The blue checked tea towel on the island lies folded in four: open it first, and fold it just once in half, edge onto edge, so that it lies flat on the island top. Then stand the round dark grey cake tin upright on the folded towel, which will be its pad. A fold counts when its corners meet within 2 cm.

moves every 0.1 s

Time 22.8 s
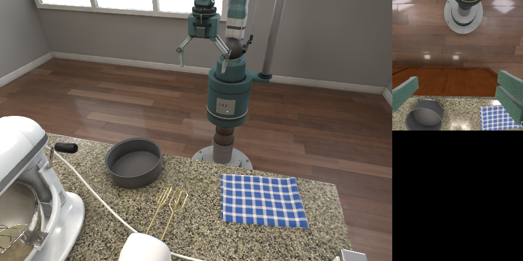C539 R508606485500600500597500476164e565482627

R500500500500500500491
R493504494500495500500
R483509485500488500474
R472515475500480500500
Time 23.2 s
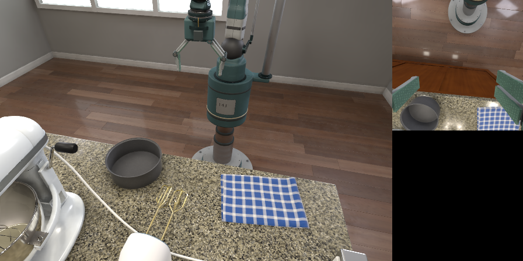C539 R503609481500600500599500489152e563481622

R464519469500473500462
R459522464500469501500
R458523463500468501484
R457523462499468501500
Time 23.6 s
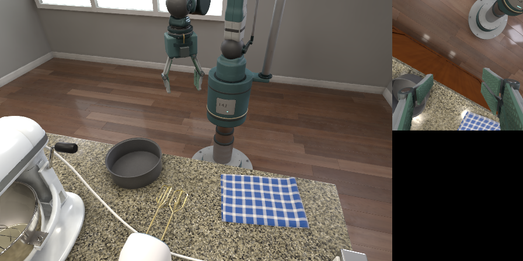C539 R485619466502600501593498536106e553480598

R457522462499469501479
R458522463499469502500
R457523462499468502479
R457523463499468502500
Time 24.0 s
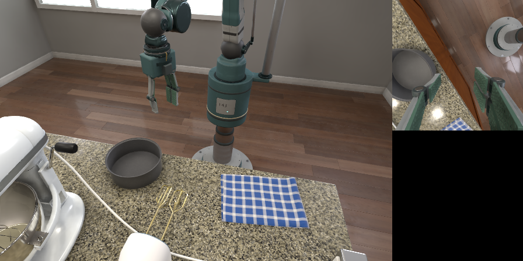C539 R466629449502600501565498576073e539483575

R457523462499469502483
R460523465498470502500
R463526467498472502500
R475528477499480502500
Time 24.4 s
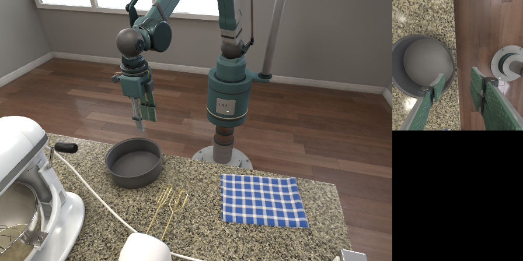C539 R449640435501600501527499596060e525491555

R488530488
R497521498
R501509500499500501500
R501501500
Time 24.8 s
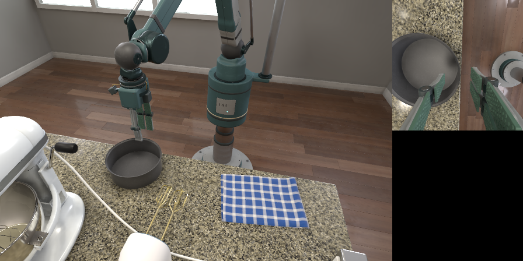C539 R447647433500600501523499597060e521495549

hold
R500500500499500500489
R501508500
R502520501
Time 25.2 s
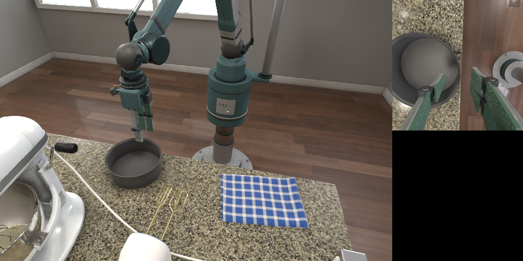C539 R448650433500600499523500597055e521495549

R502530500
R501533500
R501531500
R501527500
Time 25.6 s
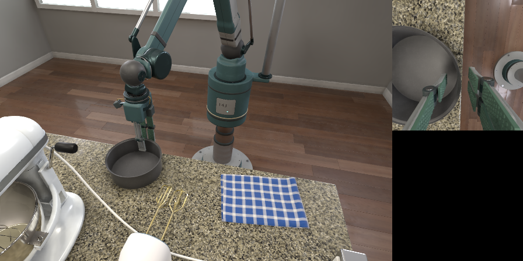C539 R448664433500600499523501597049e517498543

R500519500
hold
hold
R500499500501500500476
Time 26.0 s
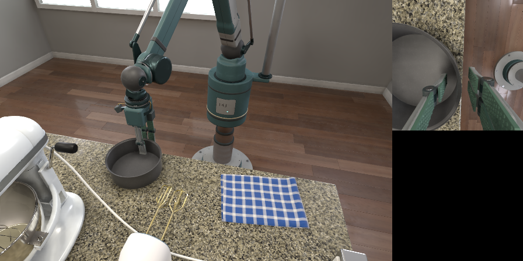C539 R448667433500600500523500597049e515500540

hold
hold
hold
hold
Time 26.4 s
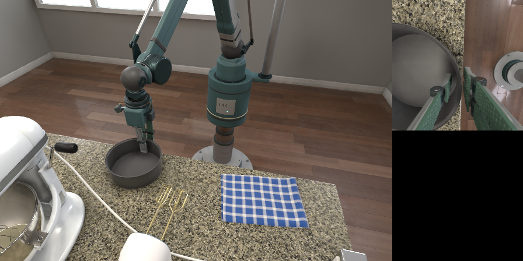C539 R448667433500600500523500597025e515500540

hold
R501500500500500500475
hold
R500500500
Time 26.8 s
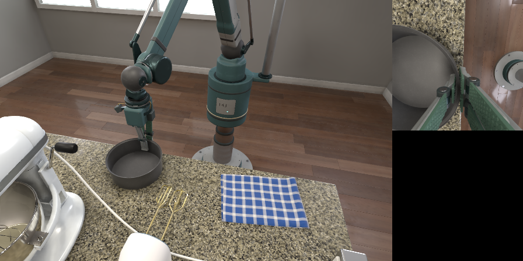C539 R448667433500600499524501597005e515500540

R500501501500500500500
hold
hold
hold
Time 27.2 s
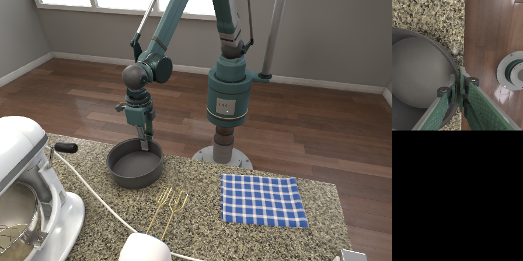C539 R448667433500600498524502597005e516499541

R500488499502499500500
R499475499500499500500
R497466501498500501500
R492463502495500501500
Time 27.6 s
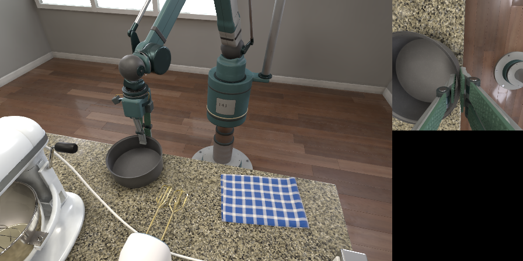C539 R447656433499600498523503597008e518497545

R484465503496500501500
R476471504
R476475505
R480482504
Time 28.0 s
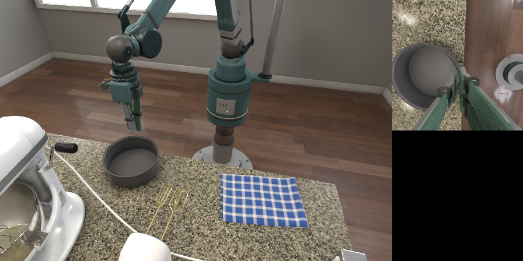C539 R438643435500600495523505597000e519494552

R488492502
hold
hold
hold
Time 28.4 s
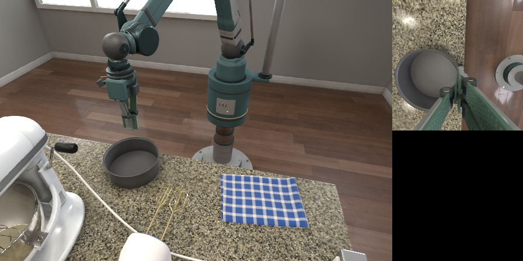C539 R436642435499600495523505597000e519494553

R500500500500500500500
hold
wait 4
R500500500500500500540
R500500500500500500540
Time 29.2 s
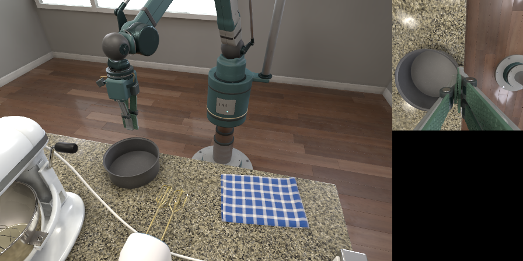C539 R436642435499600495523505597000e519494553

R500500500500500500540
R500500500500500500540
R500500500500500500540
R500500500500500500527
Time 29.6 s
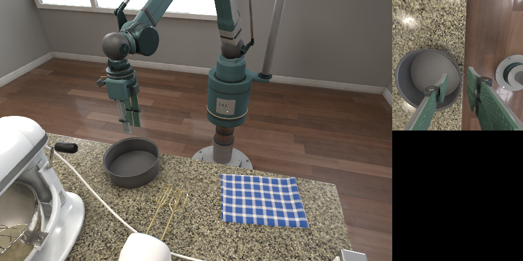C539 R436642435499600495523505597049e519494553

hold
hold
R503504499
R512512498502500500500
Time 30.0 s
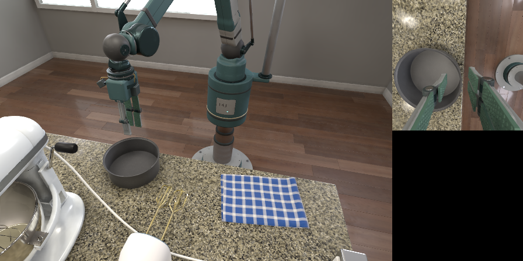C539 R437644435499600495523505597049e519494552

R520521497503500499500
R522527497504500499500
R517531498
R511533498
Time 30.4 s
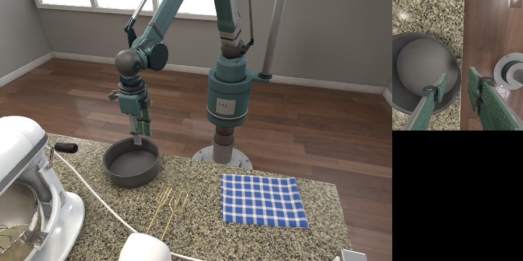C539 R445656434499600499523501597049e518496547

R504531500501500499500
R500528500
R500522500
R500510500
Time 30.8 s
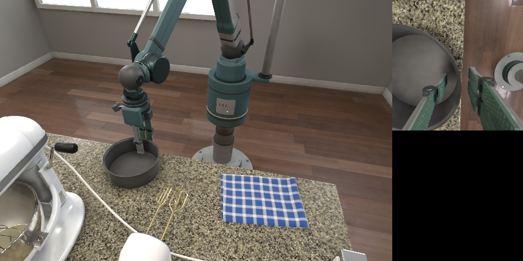C539 R446668434500600500523500597049e515500540

hold
R500499501500500500476
hold
R500500500
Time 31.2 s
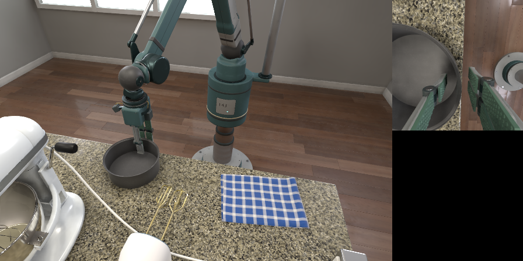C539 R446667434500600500523500597049e514500540

hold
hold
hold
R500500500500500500475
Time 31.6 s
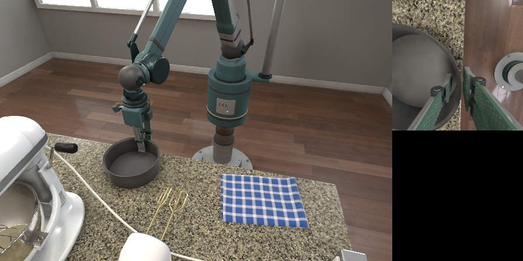C539 R446667434500600500523500597021e514500540

hold
hold
hold
hold
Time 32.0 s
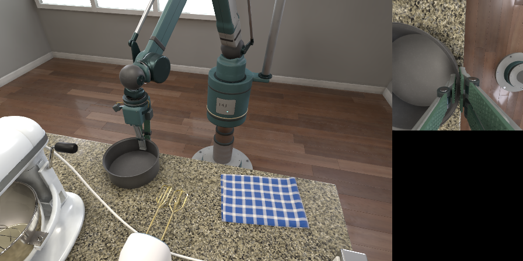C539 R446667434500600498523502597006e515500541

hold
R499488500501501500500
R499475500500501500500
R497466500498501500500
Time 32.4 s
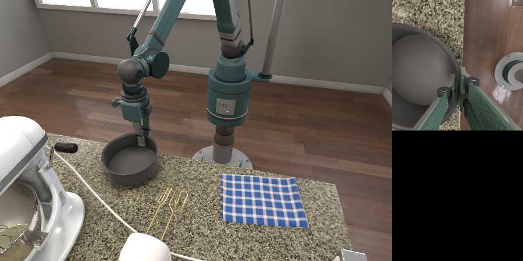C539 R445660434500600499524501597005e516498543

R492462501496500501500
R484463504
R477469504497500501500
R475477503
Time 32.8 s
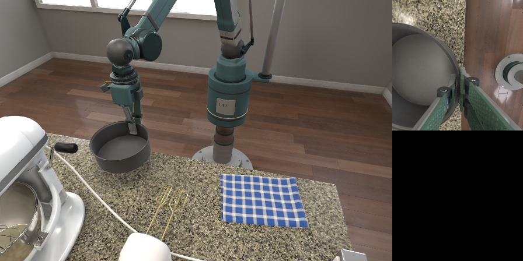C539 R438646435500600496524504597005e519494551

R479483504
R489491502
R497496501
hold
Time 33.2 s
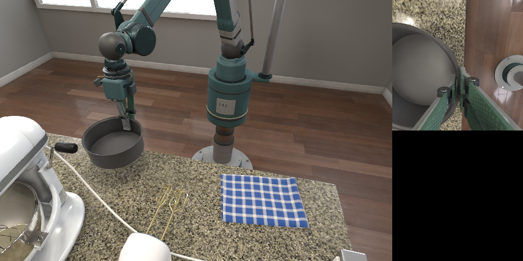C539 R433642436499600496524504597005e517494552

hold
R488499502
R473499505
R458500507498500500500
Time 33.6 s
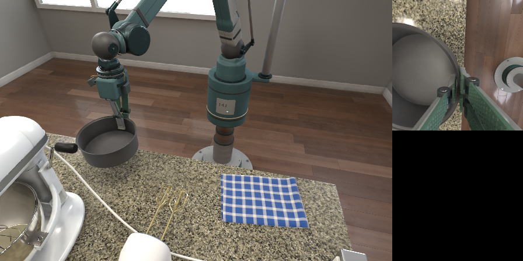C539 R425642437500600496523504597005e515495552

R451500508
R450506508
R457513507
R471523505
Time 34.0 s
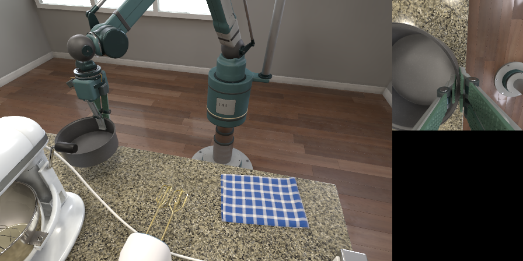C539 R405647441501600495524504597005e504500548

R486530502
R495534500
R499533500
R501526500
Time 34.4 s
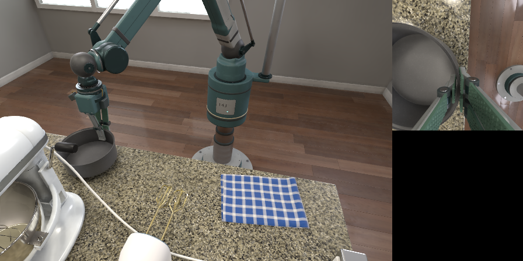C539 R403662441499600495524505597005e498505543

R501518500
R501512501
R500509500
R500503500
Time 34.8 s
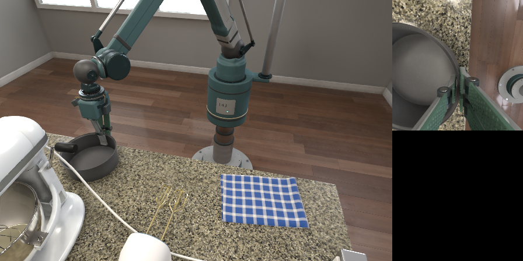C539 R403667441498600494523506597005e496507541

hold
hold
R500501500501500500534
hold
hold
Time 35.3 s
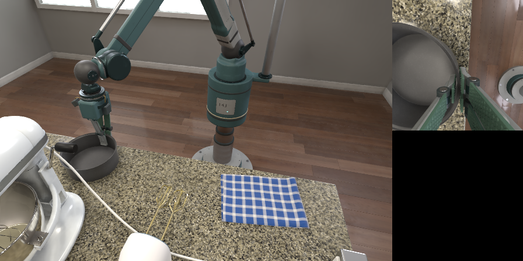C539 R403667441498600495523506597015e496507541

hold
hold
hold
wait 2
R500497500
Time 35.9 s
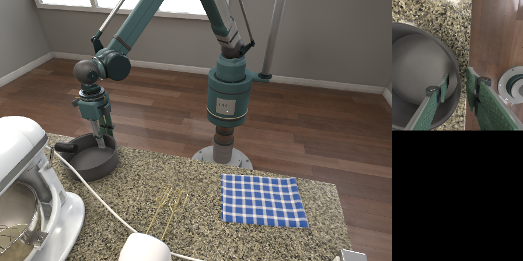C539 R403668441498600495523505597040e496508541

R500485500
R500472500
R501462500
R504460498500501500500
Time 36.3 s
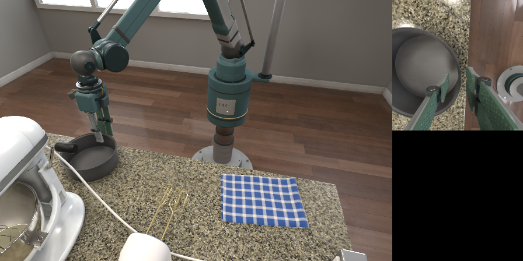C539 R403657441499600495523505597040e499504545

R518464492500508499500
R532473484501516499500
R546481477501521500500
R553488474501525499500
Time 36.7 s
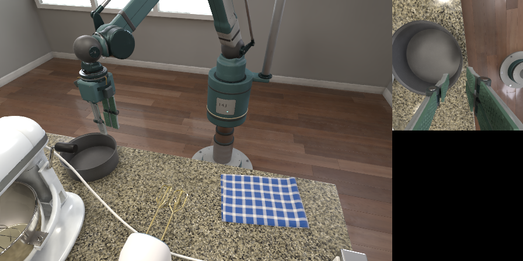C539 R416644435499600497543504590040e508499547

R557490472501526499500
R556492472501526498500
R557493472501526498500
R555495472501525498500
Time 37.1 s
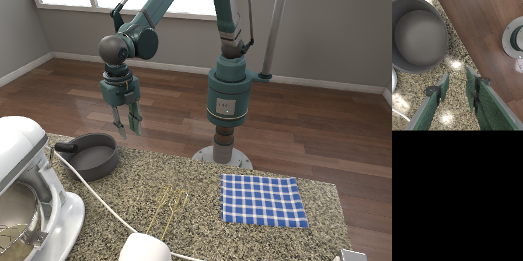C539 R440640423498600499575502566040e518497545

R556498472500521498500
R556501472500518498500
R556504471499515498500
R556506471499513498500
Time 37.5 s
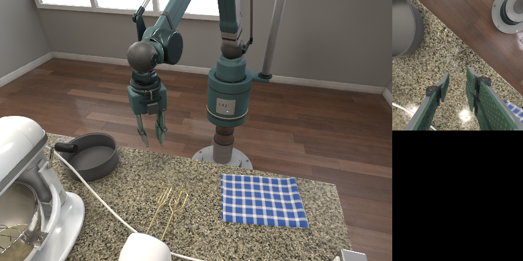C539 R465640410498600501591501542040e526497540

R556508472499513498500
R556509471499513498500
R556509472499513498500
R556509472499513498500
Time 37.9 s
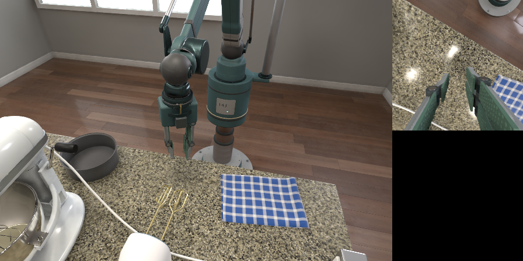C539 R489643398499600500597501523040e533499534

R555509471499512498500
R555509471499512498500
R556509472499513498500
R554511472499513499500
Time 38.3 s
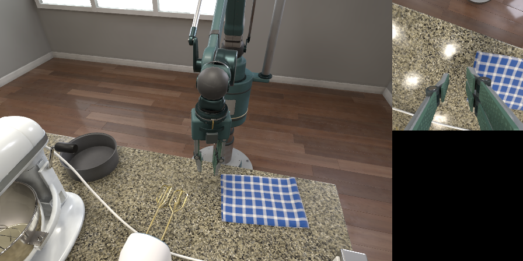C539 R513647385499600500600501503040e541503526

R546519476499511499500
R535528482499508498500
R519532490499504498500
R506529496
